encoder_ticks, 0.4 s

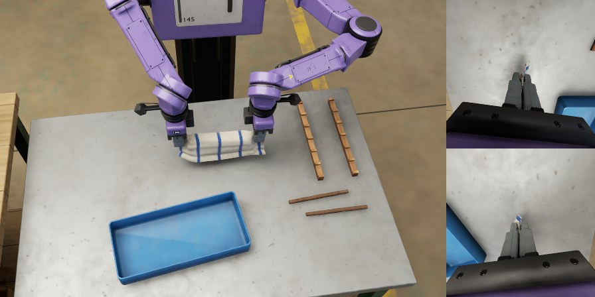R joints 145 5 24 102 -8 -56 -41, 489 -115 99, 0 1 -100, -100 0 0, 6. L joints 87 36 96 101 -53 -116 13, 493 106 98, 0 0 -100, 100 0 0, 7. Torso joints 673. Base. Camera 1252 -78 1209, -55 6 -84, 10 100 1
3693,2102,2326,3213,1955,1406,1581,6,3042,2461,3140,3193,1450,728,2192,7,673,0,0,2048

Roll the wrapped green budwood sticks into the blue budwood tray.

3689,2099,2327,3207,1957,1403,1581,2,3040,2461,3140,3189,1449,728,2187,6,673,47,-1,2037
